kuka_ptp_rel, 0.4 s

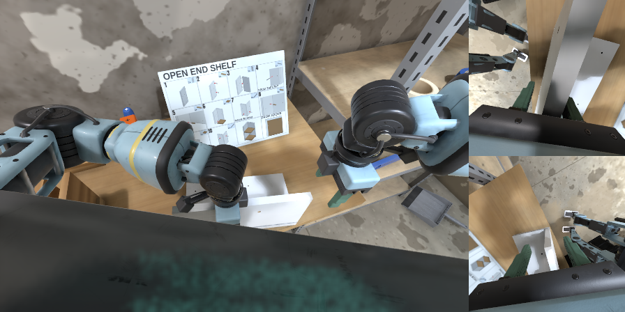R joints 95 43 -91 125 -94 89 -22, 345 -157 217, 0 -1 -100, -97 -25 0, 64. L joints 79 25 -95 121 66 -88 -157, 290 57 109, 1 0 -100, 97 26 1, 48. Torso joints 511. Base. Head 9 53. Camera 95 10 627, 59 9 -80, 15 -99 0

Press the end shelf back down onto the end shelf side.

R: PTP_REL {A1 -5.20, A2 -7.46, A3 -3.35, A4 -2.39, A5 -6.98, A6 -2.64, A7 5.67}
L: PTP_REL {A1 0.03, A2 10.88, A3 -1.60, A4 8.33, A5 -1.82, A6 1.08, A7 -2.01}
